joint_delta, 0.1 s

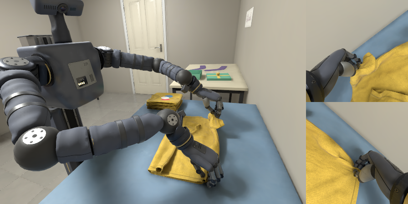R joints 64 29 -76 79 36 -62 57, 674 -137 13, 4 0 -100, 100 0 4, 6, tips 16 41 120, 21 60 123, 4 63 123, -13 61 122, -27 63 109. L joints 72 36 -81 88 33 -60 64, 687 157 81, 21 0 -98, -98 0 -21, 0, tips 19 -55 119, 28 -60 126, 4 -48 122, -13 -50 122, -28 -52 109. Torso joints 630. Base. Camera 690 -526 432, -38 84 -38, 92 38 -8

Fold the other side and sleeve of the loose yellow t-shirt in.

R496502499503500499502494t501504499i499496500m500499501r500498500l500499500 L500499500498501500499500t501481487i492523490m501502499r500500500l500500500 B500500500
